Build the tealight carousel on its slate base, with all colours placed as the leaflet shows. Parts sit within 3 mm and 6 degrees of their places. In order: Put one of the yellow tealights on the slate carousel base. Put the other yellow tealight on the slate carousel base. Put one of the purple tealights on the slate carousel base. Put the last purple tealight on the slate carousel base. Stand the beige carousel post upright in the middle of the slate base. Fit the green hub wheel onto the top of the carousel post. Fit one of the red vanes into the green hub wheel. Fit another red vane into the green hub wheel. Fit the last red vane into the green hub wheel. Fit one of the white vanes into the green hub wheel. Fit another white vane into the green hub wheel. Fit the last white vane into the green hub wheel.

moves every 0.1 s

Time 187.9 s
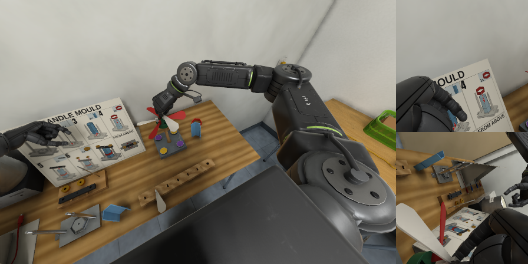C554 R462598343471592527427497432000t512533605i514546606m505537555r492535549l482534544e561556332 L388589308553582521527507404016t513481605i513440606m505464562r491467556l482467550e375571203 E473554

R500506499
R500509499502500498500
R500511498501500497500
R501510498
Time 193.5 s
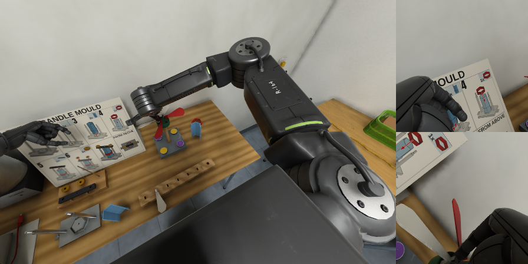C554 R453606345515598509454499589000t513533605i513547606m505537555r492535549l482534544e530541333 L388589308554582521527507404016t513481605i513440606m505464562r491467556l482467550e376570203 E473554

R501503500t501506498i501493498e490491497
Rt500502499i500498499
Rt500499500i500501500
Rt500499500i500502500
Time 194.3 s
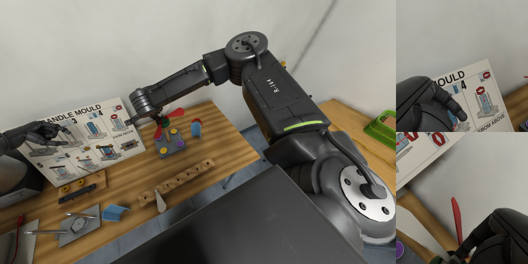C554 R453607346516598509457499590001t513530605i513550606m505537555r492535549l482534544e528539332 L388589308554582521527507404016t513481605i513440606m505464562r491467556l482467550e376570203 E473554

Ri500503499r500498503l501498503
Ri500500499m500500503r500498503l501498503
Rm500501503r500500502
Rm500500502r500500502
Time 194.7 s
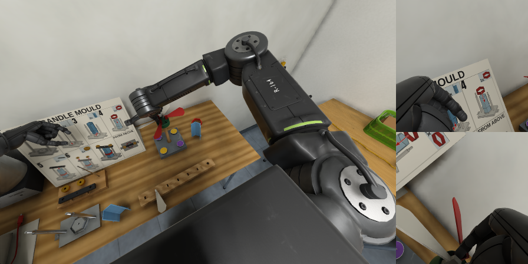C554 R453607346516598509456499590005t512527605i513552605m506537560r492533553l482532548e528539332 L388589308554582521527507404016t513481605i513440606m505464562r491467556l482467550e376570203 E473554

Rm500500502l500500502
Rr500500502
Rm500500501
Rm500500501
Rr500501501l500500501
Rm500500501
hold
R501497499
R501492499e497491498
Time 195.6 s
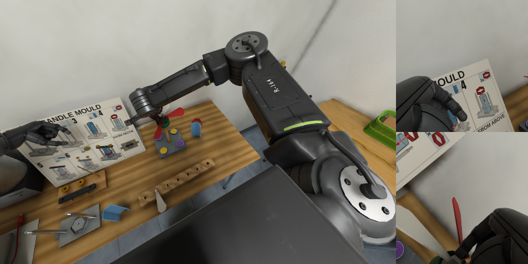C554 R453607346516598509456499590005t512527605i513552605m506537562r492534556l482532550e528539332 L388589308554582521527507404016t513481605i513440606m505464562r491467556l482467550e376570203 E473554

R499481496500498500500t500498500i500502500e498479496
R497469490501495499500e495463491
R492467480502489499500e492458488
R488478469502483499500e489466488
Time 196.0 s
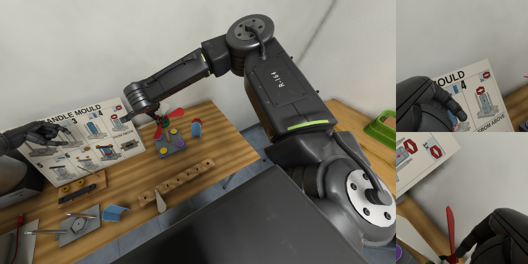C554 R451599343516598511452498588008t512525605i513554605m506537562r492534556l482532550e526529330 L388589308554582521527507404016t513481605i513440606m505464562r491467556l482467550e376570203 E473554

R485494461503478499500e487482491
R484507460503475499500e486496495
R484514460503474499500
R485518461502474499500
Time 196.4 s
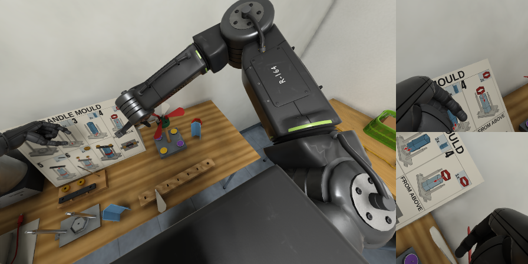C554 R446599331513597518431496572008t512525605i513554605m506537562r492534556l482532550e522525328 L388589308554582521527507404016t513481605i513440606m505464562r491467556l482467550e376570203 E473554

R488520460503474499500e487516501
R490521460503475499500
R493522459503475499500
R497522460503475499500e494523504
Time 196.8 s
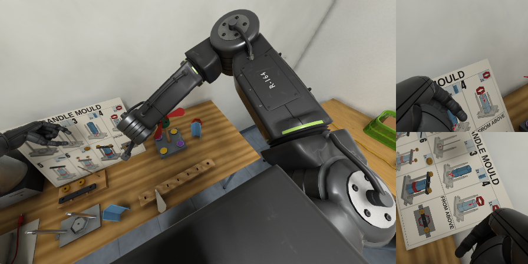C554 R441606318509596525413495549008t512525605i513554605m506537562r492534556l482532550e518530328 L388589308554582521527507404016t513481605i513440606m505464562r491467556l482467550e376570203 E473554

R501523459502474499500e497527505
R505523460502474499500e499528505
R508522460503474499500e499525504
R512522460503474499500e498521502
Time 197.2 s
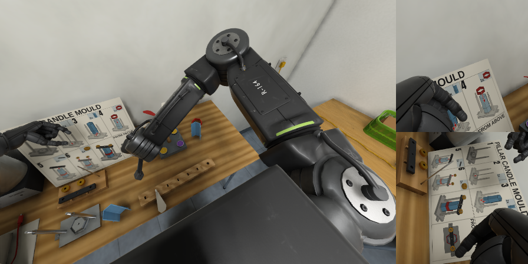C554 R442614305502595530403496522008t512525605i513554605m506537562r492534556l482532550e517538329 L388589308553582521527507404016t513481605i513440606m505464562r491467556l482467550e376570203 E473554

R514521461503474499500e499517502
R517521462503475499500e500516502
R520522463503475499500e505524504
R521523465502475499500e507526504
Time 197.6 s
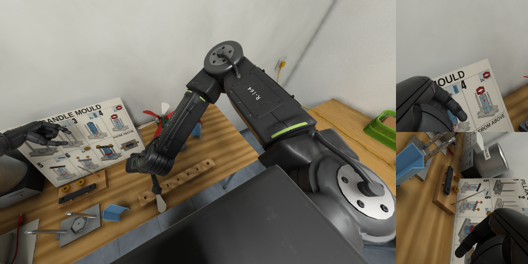C554 R446621293494594533400497493008t512525605i513554605m506537562r492534556l482532550e516544330 L388589308554582521527507404016t513481605i513440606m505464562r491467556l482467550e376570203 E473554

R521525466502474499500
R520528468503474499500
R518534472503476499500
R515541476503478499500e504536499
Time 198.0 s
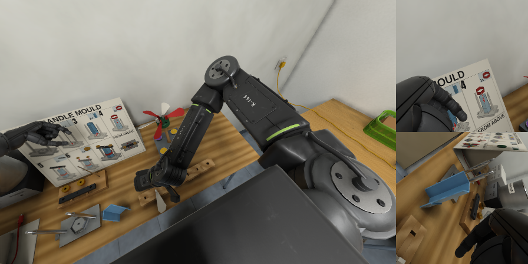C554 R452630283486593534407499465008t512525605i513554605m506537562r492534556l482532550e517552330 L388589308554582521527507404016t513481605i513440606m505464562r491467556l482467550e375570203 E473554

R511540483502483499500e506538498
R507533490501489499500e505530498
R504521496
hold
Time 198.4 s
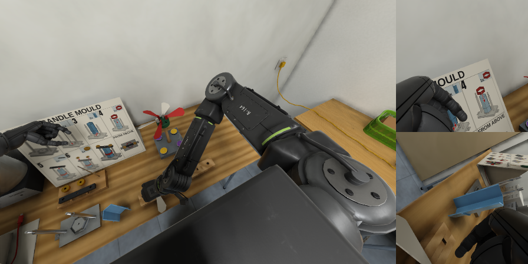C554 R454642278482593533413501451008t512525605i513554605m506537562r492534556l482532550e518562330 L388589308553582521527507404016t513481605i513440606m505464562r491467556l482467550e375570203 E473554

hold
hold
hold
R500505502
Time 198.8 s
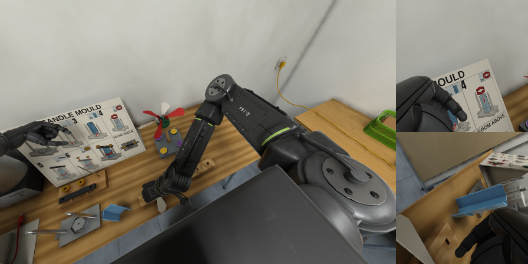C554 R454643278482593533413501450008t512525605i513554605m506537562r492534556l482532550e519563330 L388589308554582521527507404016t513481605i513440606m505464562r491467556l482467550e376570203 E473554

R499512504499500500500
R497519507
R496523508t500504500i500498500
R497520507t500506500i500496500
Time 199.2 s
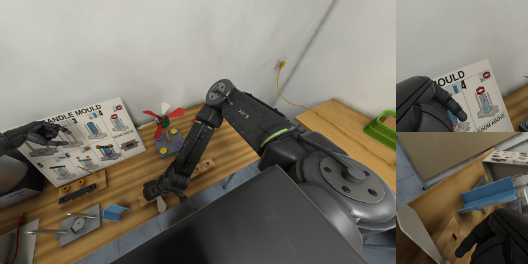C554 R453649280482593532413500450006t512526605i513553605m506537562r492534556l482532550e519567329 L388589308553582521527507404016t513481605i513440606m505464562r491467556l482467550e376570203 E473554

R498515505t500506500i500496500
R500508503t500506500i500495500
Rt500506500i500495500
Rt500506500i500495500
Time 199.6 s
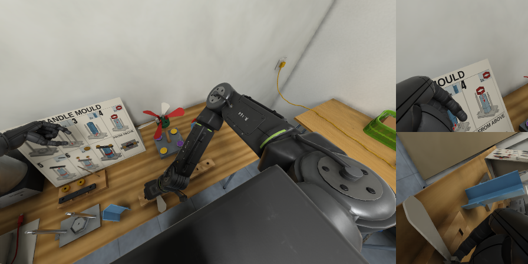C554 R452652282482593532413500450000t512533605i513548606m506537562r492534556l482532550e520569328 L388589308554582521527507404016t513481605i513440606m505464562r491467556l482467550e376570203 E473554

Rt500502499i500497500
Rt501506498i501494498m500499499r500500499l500501499
Rt501507497i501492497m500500497r500500497l501500498
Rt501510497i501491497
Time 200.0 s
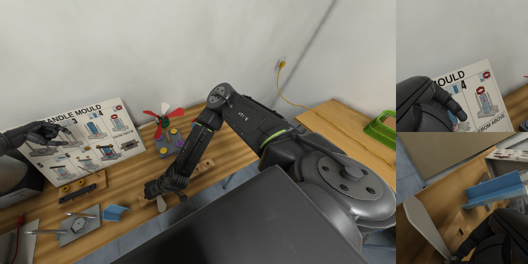C554 R452652282482593532413500450000t512534605i513547606m506537560r492534554l482533549e520569328 L388589308554582521527507404016t513481605i513440606m505464562r491467556l482467550e376570203 E473554

Rt501509497m500500497l501500498
Rm500500497r500500498l500500498
Rr500500498l500500498
R501498499
R501496499m500500498r500500498l500501498
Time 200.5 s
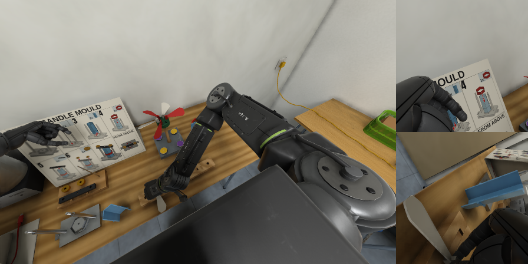C554 R452652282482593532413500450000t512534605i513547606m506537557r492534551l482533546e520569329 L388589308554582521527507404016t513481605i513440606m505464562r491467556l482467550e376570203 E473554

R501491499
R501486500e499486504
R501480500e499481505
R502476501m500500499r499501499l500501499e499477505
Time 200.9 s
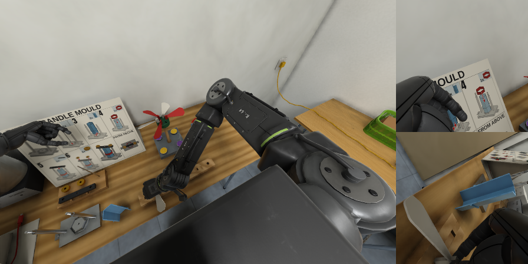C554 R452647282482593532413500450000t512534605i513547606m506537555r492534550l482534545e519566329 L388589308554582521527507404016t513481605i513440606m505464562r491467556l482467550e376570203 E473554

R506470506500500499500e503470506
R513463515502499498500e508455508
R522458526505498495500
R529455535509497491500
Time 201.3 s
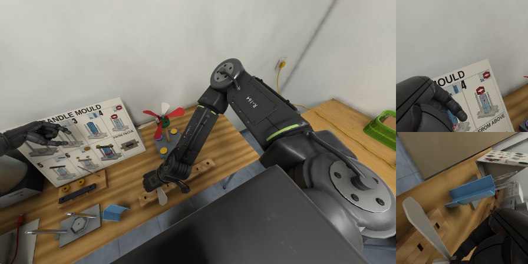C554 R457635287484593534414504449000t512534605i513547606m506537555r491535549l482535544e522553332 L388589308554582521527507404016t513481605i513440606m505464562r491467556l482467550e376570203 E473554

R532455541512496489500
R533455545513495489500e524421493
R531456548511494492500e537433491
R527455551509492495500e550445490
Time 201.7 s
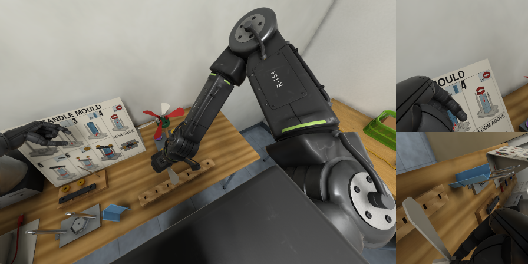C554 R467621302491589545418520446000t512534605i513547606m506537555r491535549l482535544e530529331 L388589308554582521527507404016t513481605i513440606m505464562r491467556l482467550e376570203 E473554

R521455553506490499500e552452486
R513455555503487502500e544452480
R506459551500486505500e532459479
R499466542499488507500e525476486
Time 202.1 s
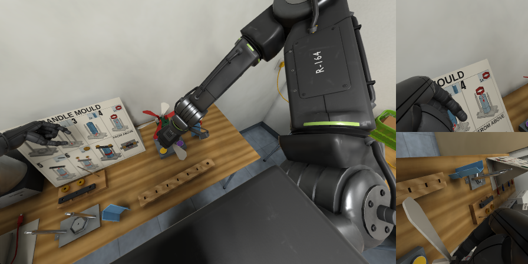C554 R471607319483587546427520435000t512534605i513547606m506537555r491535549l482535544e545514326 L388589308554582521527507404016t513481605i513440606m505464562r491467556l482467550e375570203 E473554

R494473533498490508500e528501498
R492478527498492507500e536529510
R494481525496491507500e540547514
R494480530494488508500
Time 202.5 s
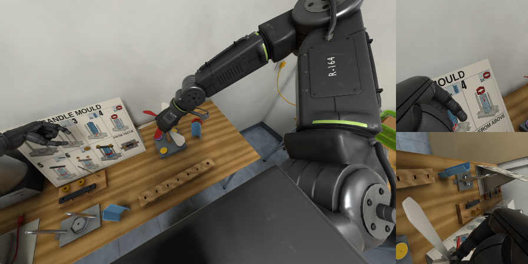C554 R468600328472587541432513427000t512534605i513547606m506537555r491535549l482535544e556518327 L388589308554582521527507404016t513481605i513440606m505464562r491467556l482467550e376570203 E473554

R493477538492485510500
R490482544491484511500
R489492546492485510500
R491503535494489508500
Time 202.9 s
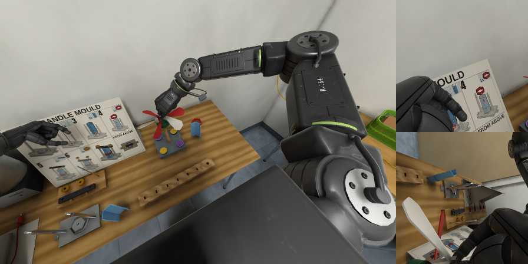C554 R464595342457586527445499416000t512534605i513547606m506537555r491535549l482535544e563537331 L388589308553582521527507404016t513481605i513440606m505464562r491467556l482467550e375570203 E473554

R494510521e488522506
R498509507e492508503
Re497502501
hold
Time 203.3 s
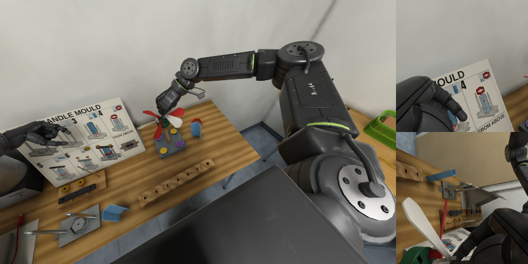C554 R463598345454586524448496415000t512534605i513547606m506537555r491535549l482535544e561543332 L388589308553582521527507404016t513481605i513440606m505464562r491467556l482467550e375570203 E473554

R501500499
Rt502507498i502491497r500501500
hold
hold
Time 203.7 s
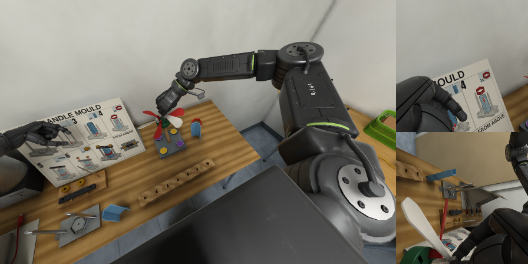C554 R462598345454585524448496415000t513534605i514547606m506537555r491535549l482535544e561543332 L388589308553582521527507404016t513481605i513440606m505464562r491467556l482467550e375570203 E473554

R501502499499501501500
R501505499498501501500
R501509499497502502500
R501511499496502502500
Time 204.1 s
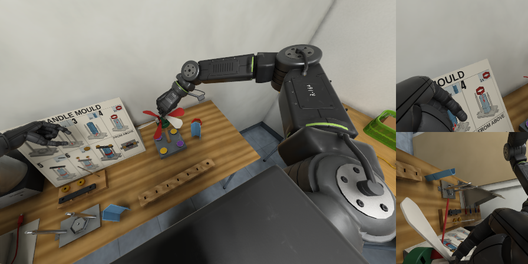C554 R462600345453585522447493415000t513534605i514547606m506537555r491535549l482535544e561544332 L388589308553582521527507404016t513481605i513440606m505464562r491467556l482467550e375570203 E473554

R501509499
R501506499
R501504498
R501504498
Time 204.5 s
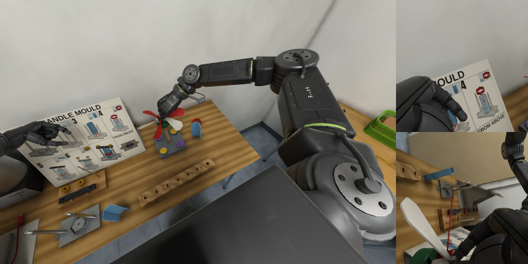C554 R462602345452585521446491416000t513534605i514547606m506537555r491535549l482535544e561547332 L388589308553582521527507404016t513481605i513440606m505464562r491467556l482467550e375570203 E473554

R501504497
hold
R502502497
R502502497
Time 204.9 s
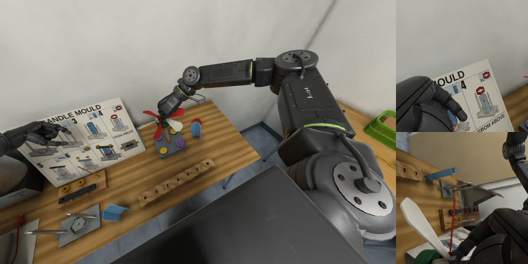C554 R462603344452585521446491416000t513534605i514547606m506537555r491535549l482535544e561547332 L388589308553582521527507404016t513481605i513440606m505464562r491467556l482467550e375570203 E473554

R503502497
R502502498499500499500
R500501500496501495500
R496500503493500489500
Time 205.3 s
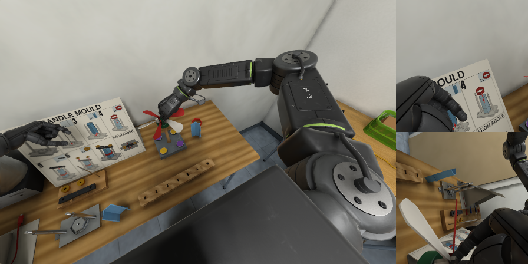C554 R463604344455587519446490417000t513534605i514547606m506537555r491535549l482535544e561548332 L388589308553582521527507404016t513481605i513440606m505464562r491467556l482467550e375570203 E473554

R494500504490500485500
R493500505490500483500
R495499503493500487500
R497499501496500493500
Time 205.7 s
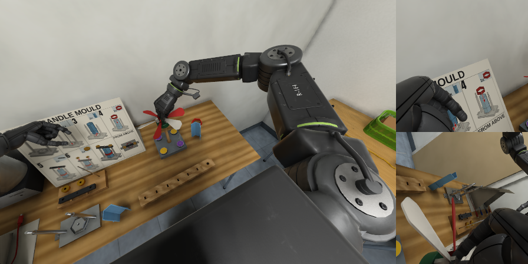C554 R461605345470595510444491417000t513534605i514547606m506537555r491535549l482535544e552545334 L388589308553582521527507404016t513481605i513440606m505464562r491467556l482467550e376570203 E473554

hold
hold
R502499499
hold
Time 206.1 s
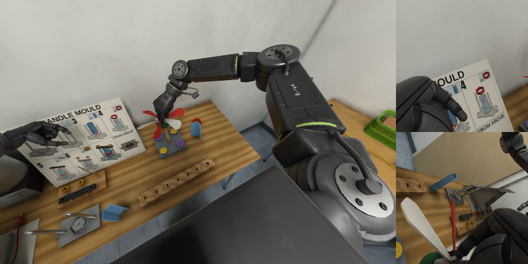C554 R461604345471595509444491417000t513534605i514547606m506537555r491535549l482535544e550545334 L388589308553582521527507404016t513481605i513440606m505464562r491467556l482467550e375570203 E473554

hold
R503502499501502502500
R505505499502503504500
R506507499502503505500
R505507499502503505500t501506498i500493497
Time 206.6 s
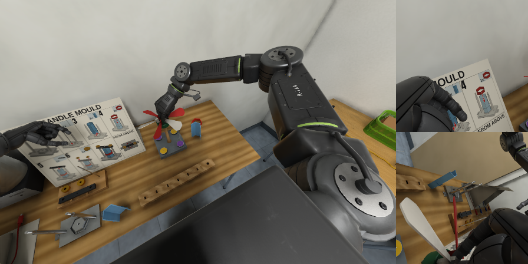C554 R462606345468594511443490419000t513534605i514547606m506537555r491535549l482535544e553546334 L388589308554582521527507404016t513481605i513440606m505464562r491467556l482467550e375570203 E473554

R503505499t500502499i500498499
Rt500499500i500501500
Rt500499500i500502500
Rt500498500i500502500
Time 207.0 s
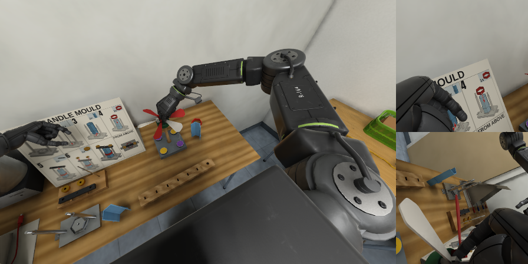C554 R462607345466593513441490420000t512532605i514549606m506537555r491535549l482535544e554548334 L388589308553582521527507404016t513481605i513440606m505464562r491467556l482467550e375570203 E473554

Rt500497500i500502500
Rt501494500i500505500m500500501r500500501l500500501
Rt500495500i499503500m500499504r500499503
Rr500499504l501498503
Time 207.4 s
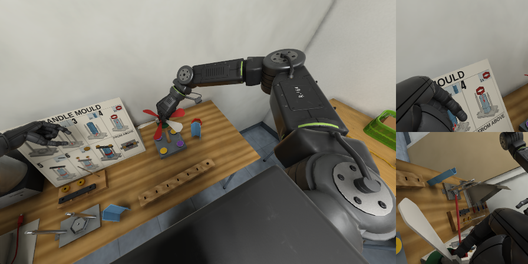C554 R462607345466593513441490420003t513528605i514552606m506537555r491535549l482535545e554548334 L388589308553582521527507404016t513481605i513440606m505464562r491467556l482467550e375570203 E473554

Rm500500504r500500503l501498503
Ri500499500m499501503r500500503
Rm499501503
Rl500500502
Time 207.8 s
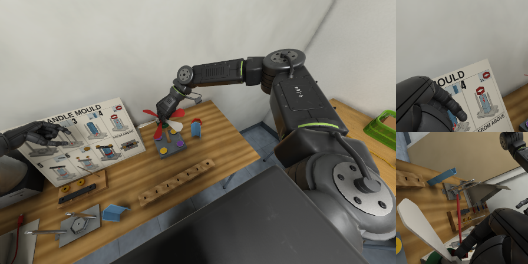C554 R462607345466593513441490420006t512526605i513552606m505537560r491534554l482533548e554548334 L388589308553582521527507404016t513481605i513440606m505464562r491467556l482467550e375570203 E473554

Rr500500501
Rm500500501
Rr500499501l500500501
hold
hold
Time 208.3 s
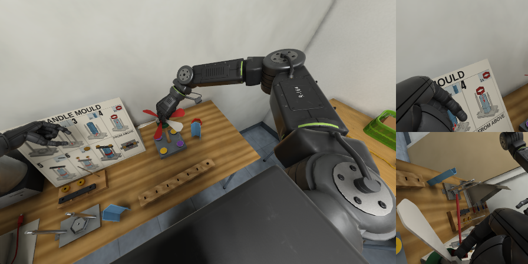C554 R462607345466593513441490420005t512526605i513552606m505537562r492534555l482533550e554548334 L388589308553582521527507404016t513481605i513440606m505464562r491467556l482467550e375570203 E473554

R500497499502498498500
R499494499504496496500
R498492498505494493500
R497491498505494493500
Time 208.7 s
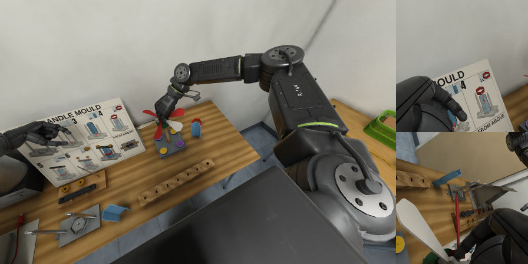C554 R461606345470594515445495417005t512526605i513552606m505537562r492534555l482533550e552546334 L388589308553582521527507404016t513481605i513440606m505464562r491467556l482467550e375570203 E473554

hold
R500496499502498497500
hold
Rt500504500i500496500
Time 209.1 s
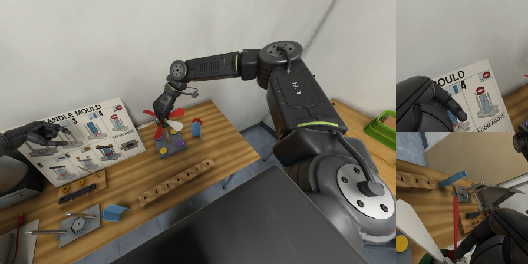C554 R461605345473595516447499415005t512526605i513552606m505537562r492534555l482533550e550543334 L388589308553582521527507404016t513481605i513440606m505464562r491467556l482467550e375570203 E473554

Rt500506500i500494500
Rt500506500i500493500
Rt500506499i501493499
Rt500505499
